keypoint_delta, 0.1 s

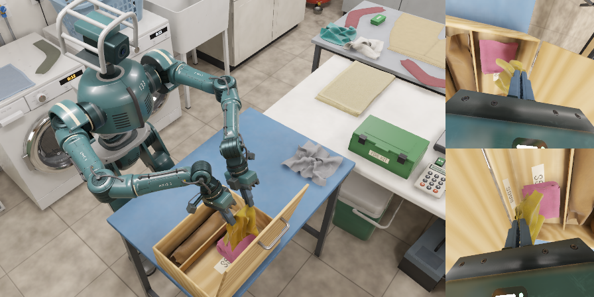R -12 1069 714, 40 89 -22, -65 44 61, 4. L 51 1071 787, 27 89 -36, 67 -44 -60, 2. Base. Camera 2084, -3 72 70, 100 4 0

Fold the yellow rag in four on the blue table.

R500500500503498497497502503 L500500500503498498497502503 B500500500
